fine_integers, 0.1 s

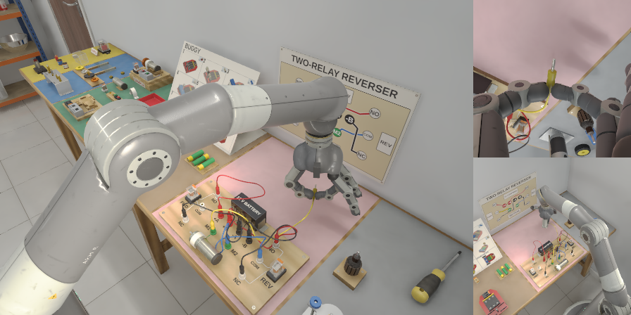R 716 -154 950, -1 -11 -99, 51 -85 9, 2, tips 0 -16 157, 30 106 171, 0 9 160, -30 98 175. Base. Camera 212 -388 1553, 52 54 -66, 70 -72 -3
71602,-15361,94967,29274,8052,-528,151,0,-1613,15746,3035,10563,17148,0,868,16012,-3034,9763,17499,0,0,0

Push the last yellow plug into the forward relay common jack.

71094,-13612,95254,27182,13380,-966,0,0,-1152,15517,3034,10265,17317,0,156,15593,-3034,9463,17599,2,0,-1
